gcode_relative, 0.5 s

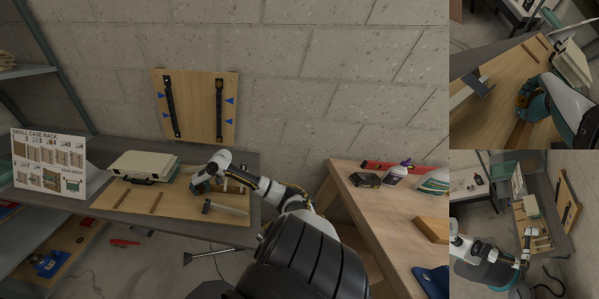R 429 -369 28, 0 -1 -100, 72 69 -1, 27, tips 15 24 125, 24 65 125, 6 66 125, -10 40 66, -21 39 59. Base. Head -51 36. Camera 58 -74 632, 49 -63 -60, -78 -63 2

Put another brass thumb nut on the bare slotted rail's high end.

G91 G1 X11.4 Y-2.4 Z59.9 A-1.4 B-3.0 C1.5 S7.6
M100 (thumb) 2.6 31.0 -9.4
M100 (index) -2.2 -10.5 -3.9
M100 (middle) -0.4 -16.9 -5.3
M100 (ring) 0.1 -0.1 -5.0
M100 (little) 0.6 0.2 -3.2
